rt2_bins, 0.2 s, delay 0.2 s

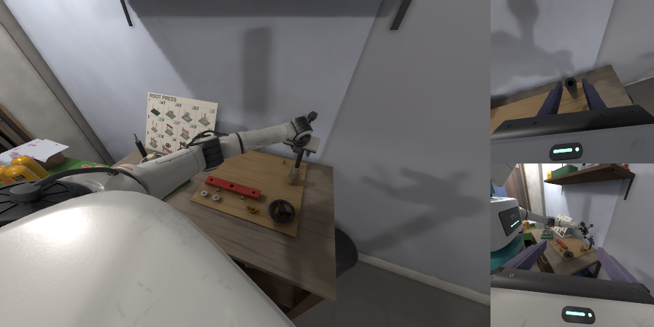R 376 -294 410, 22 96 -19, 97 -23 -6, 128. L 748 279 96, 63 13 -77, 21 -98 0, 50. Base. Head 43 41. Camera 131 57 552, 55 51 -66, 68 -73 0

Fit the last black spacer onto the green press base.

0 128 128 128 128 128 128 0 128 128 128 128 128 128 254 128 128 128 128 128
